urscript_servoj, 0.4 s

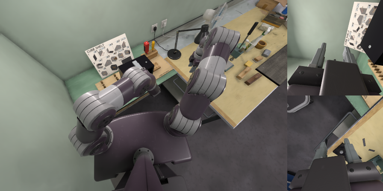R joints 35 39 24 70 0 46 -112, 454 -465 1113, 1 -1 -100, 98 -22 1, 48. L joints -55 37 51 72 79 -86 -113, 485 -42 1195, 92 39 1, -1 5 -100, 48. Torso joints 911. Base. Camera 1 -14 1764, 41 -7 -91, -18 -98 0
servoj([0.6080, 0.6764, 0.4239, 1.2296, -0.0050, 0.7988, -1.9569]) # right
rq_move(124) # right
servoj([-0.9663, 0.6401, 0.8820, 1.2555, 1.3750, -1.5069, -1.9761]) # left
rq_move(124) # left
set_torso([0.911])
set_base([0.000, 0.000, 0.0000])

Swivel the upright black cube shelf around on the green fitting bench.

servoj([0.6069, 0.6785, 0.4238, 1.2315, -0.0051, 0.7951, -1.9557]) # right
servoj([-0.9662, 0.6441, 0.8754, 1.2628, 1.3743, -1.5075, -1.9722]) # left
set_torso([0.868])
set_base([0.000, 0.000, -0.0006])
